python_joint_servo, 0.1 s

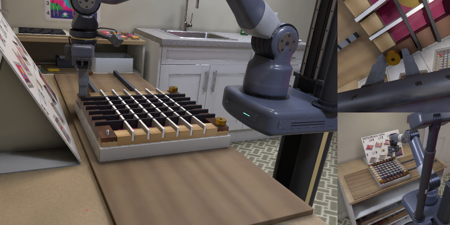R joints -2 56 56 0 68 -167, 646 17 80, 0 -1 -100, 19 98 -1, 33. Torso joints 534. Base. Camera 740 858 329, -35 -87 -34, -94 34 9
arm.servo_j([-0.031, 0.977, 0.976, -0.005, 1.190, -2.918])
arm.gripper.move(0.033)
torso.move(0.534)
base.move(0.000, 0.000, 0.000)

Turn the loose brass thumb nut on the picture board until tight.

arm.servo_j([-0.029, 0.976, 0.977, -0.005, 1.189, -2.919])
